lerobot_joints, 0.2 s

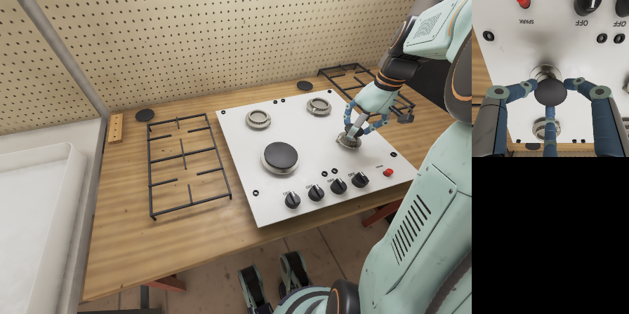R joints 41 9 95 9 66 -104, 363 -286 934, 0 1 -100, 49 87 1, 49, tips 0 -31 146, 28 16 147, -29 16 146. Torso joints 109. Base. Head -17 53. Camera 65 187 1350, 58 -18 -79, -30 -96 0
{"j1.pos": 40.6, "j2.pos": 9.5, "j3.pos": 95.4, "j4.pos": 9.3, "j5.pos": 66.2, "j6.pos": -104.3, "grip.pos": 34, "thumb_x.pos": 0.0, "thumb_y.pos": -31.3, "thumb_z.pos": 146.4, "index_x.pos": 28.0, "index_y.pos": 16.2, "index_z.pos": 146.6, "middle_x.pos": -29.1, "middle_y.pos": 16.4, "middle_z.pos": 146.5, "t1.pos": 109.0, "forward.pos": 0.0, "left.pos": 0.0, "turn_left.pos": 0.0, "pan.pos": -17.2, "tilt.pos": 52.6}

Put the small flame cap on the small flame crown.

{"j1.pos": 41.4, "j2.pos": 10.1, "j3.pos": 94.7, "j4.pos": 9.2, "j5.pos": 65.9, "j6.pos": -105.7, "grip.pos": 24, "thumb_x.pos": 0.0, "thumb_y.pos": -15.9, "thumb_z.pos": 141.1, "index_x.pos": 8.2, "index_y.pos": 5.8, "index_z.pos": 138.6, "middle_x.pos": -9.8, "middle_y.pos": 5.5, "middle_z.pos": 138.6, "t1.pos": 109.1, "forward.pos": 0.0, "left.pos": 0.0, "turn_left.pos": 0.0, "pan.pos": -17.2, "tilt.pos": 52.6}
